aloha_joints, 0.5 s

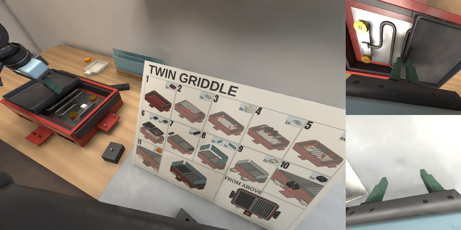R joints 139 106 -93 134 97 -105 -136, 282 -462 113, 1 0 -100, -26 -97 0, 80. L joints 131 78 -95 100 90 -85 8, 504 484 112, 21 -2 -98, 23 97 3, 13. Torso joints 381. Base. Head 10 50. Camera 200 14 428, 63 11 -77, 17 -98 0
[2.287, 1.365, -1.656, 1.738, 1.572, -1.478, 0.139, 0.11, 2.419, 1.857, -1.625, 2.345, 1.694, -1.828, -2.376, 0.73, 0.381, 0.000, 0.000, 0.000, 0.175, 0.876]

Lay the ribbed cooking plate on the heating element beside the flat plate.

[2.387, 1.355, -1.650, 1.876, 1.630, -1.562, 0.060, 0.11, 2.416, 1.857, -1.629, 2.345, 1.690, -1.825, -2.376, 0.73, 0.382, 0.000, 0.000, 0.000, 0.174, 0.876]
